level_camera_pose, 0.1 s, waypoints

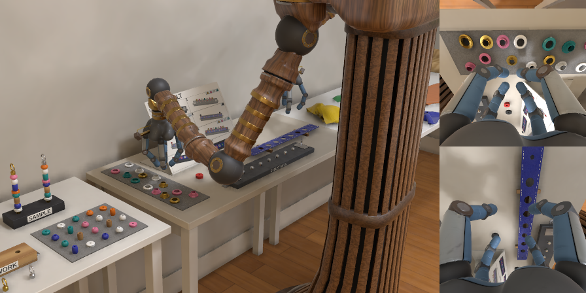R 309 804 2477, 0 100 0, 3 0 -100, 96, tips 0 -58 179, 58 0 178, 0 58 178, -58 0 178. L -195 845 1926, 4 100 6, -100 5 -3, 30, tips 0 25 179, 25 0 179, 0 -25 179, -24 0 179. Base. Camera 942, 0 38 93, 100 -1 0
R577701869500600500503500400096t500500500i500500500m500500500r500500500 L451711731504600506400505497030t500500500i500500500m500500500r500500500 B500500500

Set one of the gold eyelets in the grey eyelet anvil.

R577701869500600500504500400095t500501500 L450712730501600501400501497030
